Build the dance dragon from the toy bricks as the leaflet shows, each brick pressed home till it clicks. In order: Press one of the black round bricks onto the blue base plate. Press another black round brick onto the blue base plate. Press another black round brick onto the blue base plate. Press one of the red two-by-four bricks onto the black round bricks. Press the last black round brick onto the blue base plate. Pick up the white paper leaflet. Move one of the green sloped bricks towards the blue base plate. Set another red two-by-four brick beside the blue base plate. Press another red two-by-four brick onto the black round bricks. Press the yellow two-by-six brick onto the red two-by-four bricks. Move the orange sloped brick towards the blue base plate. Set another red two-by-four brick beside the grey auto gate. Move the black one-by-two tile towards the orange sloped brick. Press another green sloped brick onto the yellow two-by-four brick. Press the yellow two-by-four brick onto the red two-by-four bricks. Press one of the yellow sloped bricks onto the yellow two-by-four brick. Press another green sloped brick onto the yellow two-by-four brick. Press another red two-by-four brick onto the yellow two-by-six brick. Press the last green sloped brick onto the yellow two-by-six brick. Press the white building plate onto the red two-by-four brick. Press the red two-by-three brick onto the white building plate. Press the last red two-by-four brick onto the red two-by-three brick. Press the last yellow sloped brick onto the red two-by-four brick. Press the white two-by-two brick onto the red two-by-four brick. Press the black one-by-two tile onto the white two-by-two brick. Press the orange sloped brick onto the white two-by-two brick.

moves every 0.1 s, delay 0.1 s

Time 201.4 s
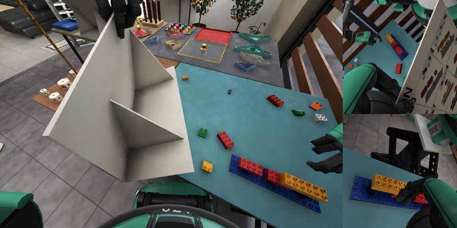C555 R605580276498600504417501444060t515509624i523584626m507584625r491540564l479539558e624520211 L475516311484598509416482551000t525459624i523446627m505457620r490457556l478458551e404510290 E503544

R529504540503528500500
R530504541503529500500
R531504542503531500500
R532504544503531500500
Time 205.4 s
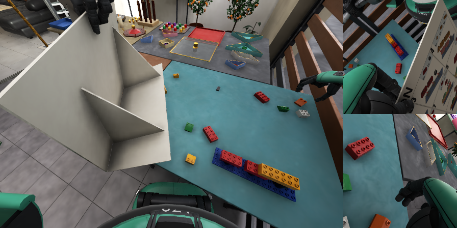C555 R655590343516598510451499587060t515509624i523584626m507584625r491540566l478539560e621535247 L461516318484598509416482551000t525459624i523446627m505457620r490457556l478458551e399513287 E503544

hold
hold
R502509498t500505500i500496500m500495500
R505519497
R504525498t500505500i500496500m500495500
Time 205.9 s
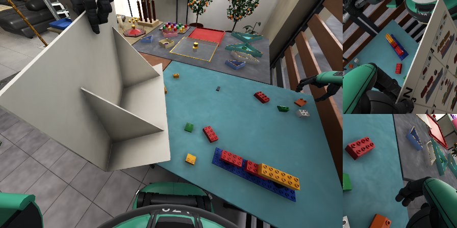C555 R655592343516598510451499587055t515512624i523582626m507581626r491540566l478539560e621536248 L461516318484598509416482551000t525459624i523446627m505457620r490457556l478458551e399513287 E503544

R502523499t500504500i500495500m500495500
R500518499t500504500i500495500m500495500
R501512499t500504500i500494500m500495500
R500506500t500504500i500494500m500495500
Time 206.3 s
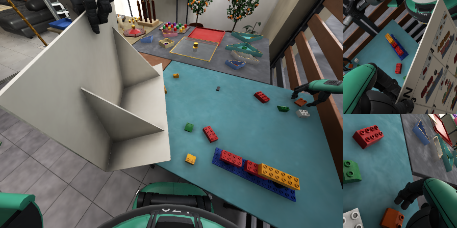C555 R656601343516598510451499587044t515517624i523576626m507575625r491540566l478539560e619539249 L461516318484598509416482551000t525459624i523446627m505457620r490457556l478458551e399513287 E503544

Rt500504500i500494500m500495500
R500501499t500504500i500493500m500495500
Rt500504500i500493500m500494500
R501500499t500505500i500493500m500494500
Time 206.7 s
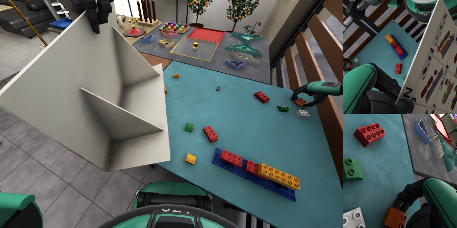C555 R656602343516598510451499587033t515521624i523569626m506568626r491540566l478539560e619540250 L461516318484598509416482551000t525459624i523446627m505457620r490457556l478458551e399513287 E503544

R501497499t500505500i500493500m500494500
R500487499t500501499i500497499m500498499
R501476501500502500500t501513497i499494497m499495497r500500499l500500499
R510470508500508500500t502524493i499490496m499491495r500500497l501500497
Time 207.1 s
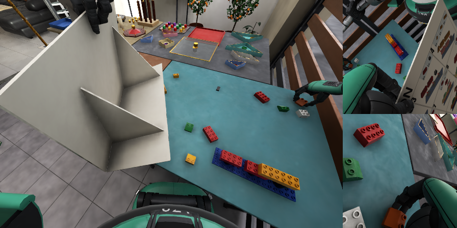C555 R656598343516598510451499587029t515521625i524565626m507565626r491540566l478539560e620538248 L461516318484598509416482551000t525459624i523446627m505457620r490457556l478458551e399513287 E503544

R518471514500515500500t503531490i498486495m499487494
R518476517500519500500r500500497l501500497
R513479517500521499500t503529491r499500497l500500498
R508481517500520499500l500500498
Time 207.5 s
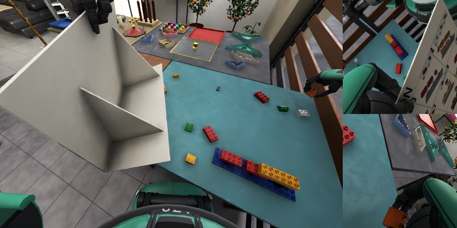C555 R663588348517598506471499596026t515524624i523565625m506564625r491540562l479539556e618535254 L461516318484598509416482551000t525459624i523446627m505457620r490457556l478458551e399513287 E503544

R502481517500519500500r500500497l500500498
R494482514500518500500
R486483510500518499500r500501497l500501498e505489491
R479485504501517499500
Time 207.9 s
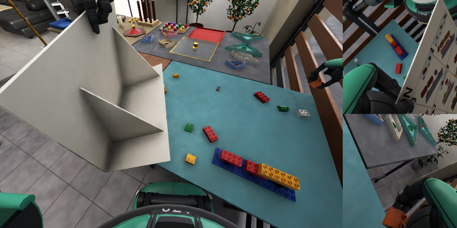C555 R662580354518598501498499600026t515524624i523565625m506564625r490540559l479540554e618531255 L461516318484598509416482551000t525459624i523446627m505457620r490457556l478458551e399513287 E503544

R475486500501515500500
R477488498501512500500r500501498l500501498
R482492498500509500500
R489496499
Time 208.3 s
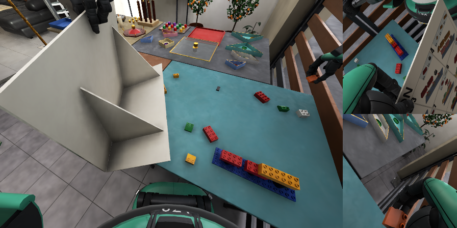C555 R653575354518598499518497598026t515524624i523565625m506564625r490541557l478541552e621529249 L461516318484598509416482551000t525459624i523446627m505457620r490457556l478458551e399513287 E503544

Rr499502499
R500499499
hold
hold
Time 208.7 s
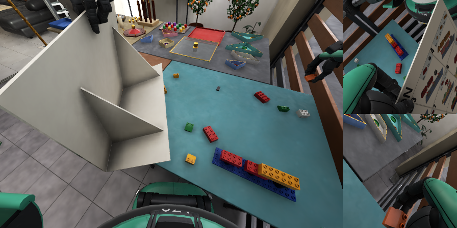C555 R651574354518598498520498598026t515524624i523565625m506564625r490543556l478541551e621529249 L461516318484598509416482551000t525459624i523446627m505457620r490457556l478458551e399513287 E503544

B500501499
L500499499500499500500 B500502497
B499504495
L501499498500499500500 B499506493
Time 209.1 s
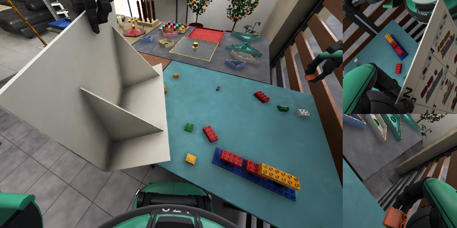C555 R651574354518598498520498598026t515524624i523565625m506564625r489543556l478541551e620529248 L461516318484598509416482551000t525459624i523446627m505457620r490457556l478458551e399513287 E503544

L501498498500498500500 B499508491
L501498498500498500500 B498510489
L501499498500497500500 B498511488
L501499497500497500500 B498512486
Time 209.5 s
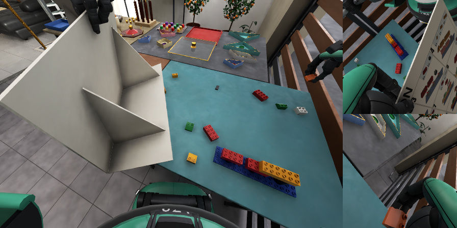C555 R651574354518598498520498598026t515524624i523565625m506564625r489543556l478541551e620529248 L462516317484598508415482549000t525459624i523446627m505457620r490457556l478458551e399512287 E503544

L502499497500497500500 B498513485
L503499498500497500500 B498515483
L502499497500496500500 B498516482
L501499497500496500500 B497516481
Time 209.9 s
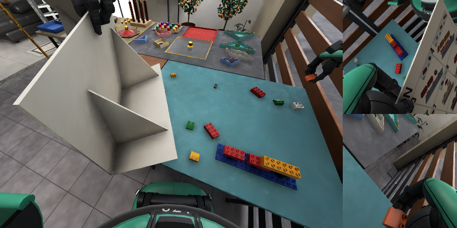C555 R651574354518598498520498598026t515524624i523565625m506564625r489543556l478541551e620529248 L463516316483598508412481544000t525459624i523446627m505457620r490457556l478458551e398512287 E503544

L502499497500496500500 B497517481
Rt502529491m500488496 L503498496500496500500 B498517481
L503498497500496500500 B498517481
L502499498500497499500 B497516481
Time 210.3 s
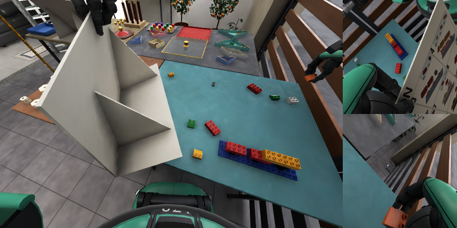C555 R651574354518598499520498598026t515524624i523565625m506565625r489543556l478541551e620529248 L464516315483598507410481539000t525459624i523446627m505457620r490457556l478458551e397512287 E503544

L503499498500497500500 B497517481
L503499497500496500500 B497516482
L503499497500496500500 B498515483
L502499498500497500500 B498514484
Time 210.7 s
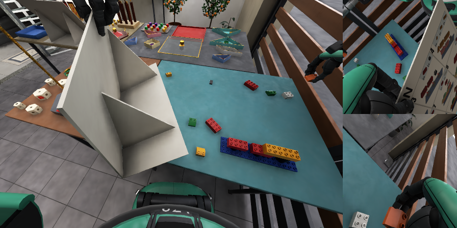C555 R651574354518598498520498598026t514524624i523565625m506565625r489543556l478541551e620529248 L465516314483598506408482534000t525459624i523446627m505457620r490457556l478458551e397512286 E503544

L503499499500497500500 B498513485
Rm499487495 L502499499 B498511487
L502498498500498500500 B499510489
L502498498500498500500 B499509491
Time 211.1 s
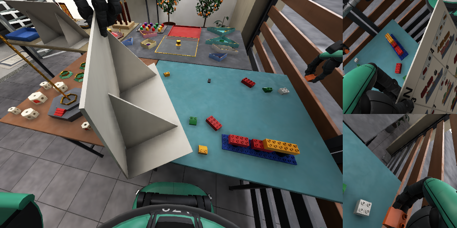C555 R651574354518598498520498598026t514524624i523565625m506565625r489543556l478541551e620529248 L466516314483598506407482531000t525459624i523446627m505457620r490457556l478458551e397512286 E503544

L501499499500498500500 B499507492
L500499499 B499505494
hold
B499501499
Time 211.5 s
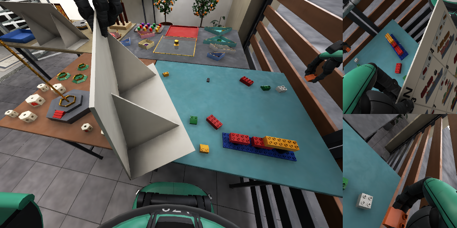C555 R651574354518598498520498598026t514524624i523565625m506565625r489543556l478541551e621529249 L466516314483598505406482529000t525459624i523446627m505457620r490457556l478458551e397512285 E503544

hold
hold
L500499499
hold
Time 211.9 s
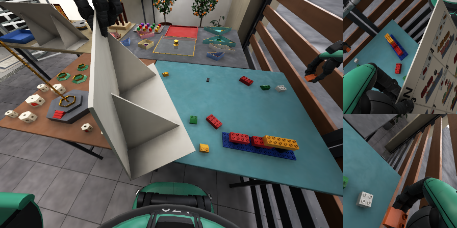C555 R651574354518598498520498598026t514524624i523565625m506565625r489543556l478541551e621529249 L466516313482598505406482529000t525459624i523446627m505457620r490457556l478458551e397512285 E503544

hold
hold
R493504493
R484509485
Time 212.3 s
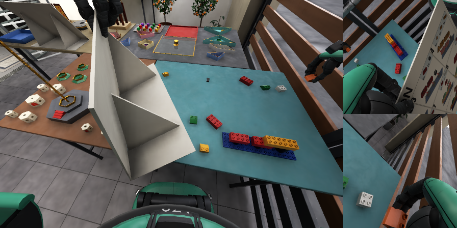C555 R651574354518598498520498598026t514524624i523565625m506565625r489543556l478541551e621529248 L466516313482598505406482529000t525459624i523446627m505457620r490457556l478458551e397512285 E503544

R476515478
R470518473
R467522470
R466523469
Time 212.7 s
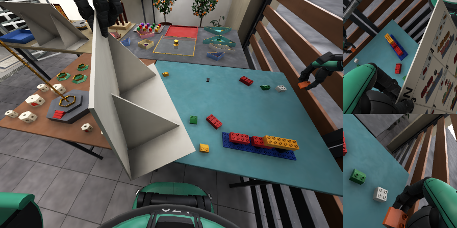C555 R640581345518598499520498598026t514524624i523565625m506565625r489543556l478541551e624529236 L466516313482598505406482529000t525459624i523446627m505457620r490457556l478458551e397512285 E503544

R466525469
R467526470
R469527472
R473527476500500501500
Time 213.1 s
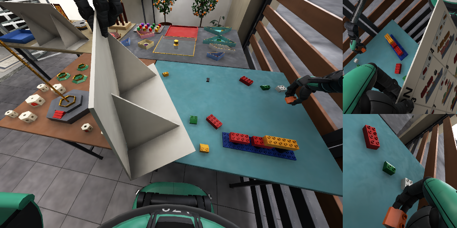C555 R625593331518598499520497598026t514524624i523565625m506565625r489543556l478541551e625528226 L466516313482598505406482529000t525459624i523446627m505457620r490457556l478458551e397512285 E503544

R481526483t504528490m500486494
R489522490
R495513495499500501500
R499504499
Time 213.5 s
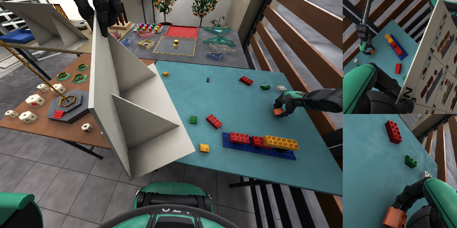C555 R619602326518598499520498598026t515524624i523565625m507565625r489543556l478541551e625529224 L466516313482598505406482529000t525459624i523446627m505457620r490457556l478458551e397512285 E503544

hold
hold
Rt501515496i499493498m499493497
R500499500t499500500i500499500m500499500
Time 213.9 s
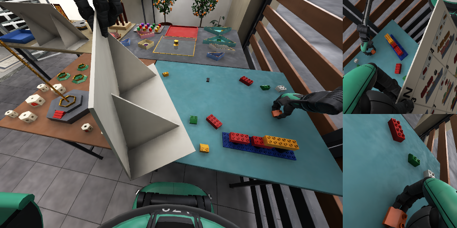C555 R619602326517599498520498598026t515524624i523565625m507565625r489543556l478541551e626529224 L466516313482598505406482529000t525459624i523446627m505457620r490457556l478458551e397512285 E503544

R500498500t500499500i500501500m500501500
Rt500499500i500502500m500502500
R501497500t501499500i500503500m500502500
R501495499t500498500i500503500m500503500
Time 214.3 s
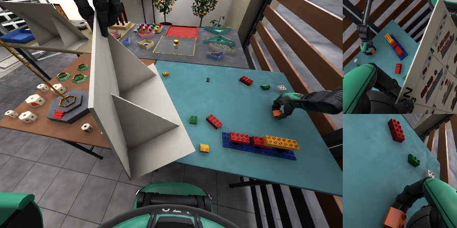C555 R619601326517599498520498598031t515521624i523567625m507567625r489543556l478541551e625529224 L466516313482598505406482529000t525459624i523446627m505457620r490457556l478458551e397512285 E503544

R500486499t500493500i500509500m500510500r500498504l500500502
R499476501500501500500t500489500i500513500m500514500r500499503l500499503
R497470511500505501500t500490500i500513500m500513500r500498507l501498506
R495471524501509502500t500495500r500500504
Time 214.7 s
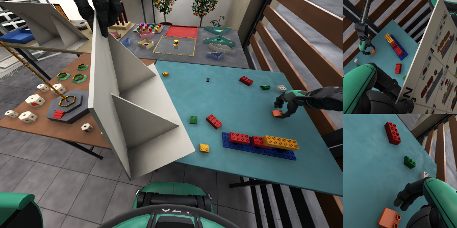C555 R619594327517599498521498598051t515513624i523578625m507579626r490542559l478541553e625528224 L466516313482598505406482529000t525459624i523446627m505457620r490457556l478458551e397512285 E503544

R492481536501513503500t500498500r500500504l500500503
R490490544501516503500r500500502l500500502
R489497548501517503500r500500502e488507553
R489498548502518503500
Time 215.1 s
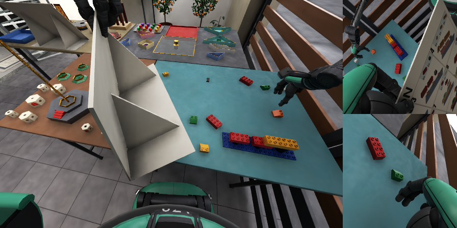C555 R615588342511599497540499592059t515509624i523583625m507583625r490541564l478540558e623531242 L466516313482598505406482529000t525459624i523446627m505457620r490457556l478458551e397512285 E503544

R489499547503518503500r500499501l501500501
R488502547503518503500r500499501
R489503547503518503500
R489503547503518502500r500500501
